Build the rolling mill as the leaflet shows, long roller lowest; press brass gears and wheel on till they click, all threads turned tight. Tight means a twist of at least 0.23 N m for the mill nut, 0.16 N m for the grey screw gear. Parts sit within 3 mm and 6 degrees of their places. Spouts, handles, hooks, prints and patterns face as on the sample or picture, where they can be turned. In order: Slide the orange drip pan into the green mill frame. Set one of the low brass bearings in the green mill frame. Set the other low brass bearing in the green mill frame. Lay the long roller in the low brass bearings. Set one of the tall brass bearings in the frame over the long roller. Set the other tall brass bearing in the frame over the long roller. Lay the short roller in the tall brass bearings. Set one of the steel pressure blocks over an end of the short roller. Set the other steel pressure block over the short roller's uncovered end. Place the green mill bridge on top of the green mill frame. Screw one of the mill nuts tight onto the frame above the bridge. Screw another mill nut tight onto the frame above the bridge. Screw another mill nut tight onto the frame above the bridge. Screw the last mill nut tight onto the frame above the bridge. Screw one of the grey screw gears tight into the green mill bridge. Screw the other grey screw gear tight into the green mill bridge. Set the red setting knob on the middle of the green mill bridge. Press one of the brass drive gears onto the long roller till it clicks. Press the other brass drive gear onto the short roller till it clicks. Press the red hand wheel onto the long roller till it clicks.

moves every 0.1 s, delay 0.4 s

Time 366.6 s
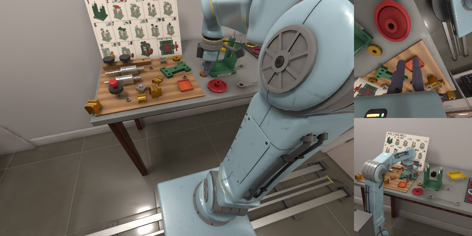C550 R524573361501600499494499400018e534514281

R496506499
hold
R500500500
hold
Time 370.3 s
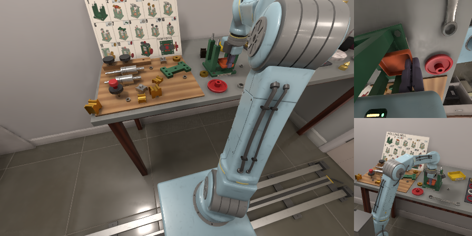C550 R557580389500600500522500403002e543521308

R498511505499499500500
R499512505
R499510504
R499507502
R500505501
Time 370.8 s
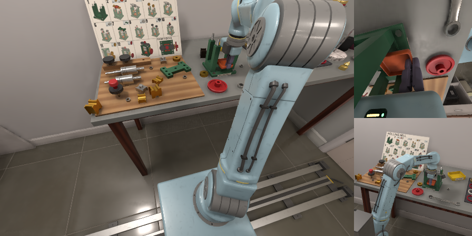C550 R556581389500600499523499403002e543521309

R500504501500500500510
R500502501500500500507
hold
hold
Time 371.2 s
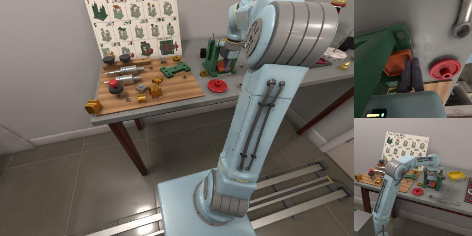C550 R556586391500600499524499403002e543522312

hold
R500500501503500501500
R499499503507501502500
R498499506514501503500
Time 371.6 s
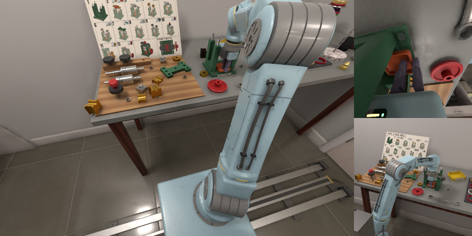C550 R556587391500600499524499403013e543522312

R498500509520500505500
R498500509520500505500
R498500508516500504500
R498499506510500503500
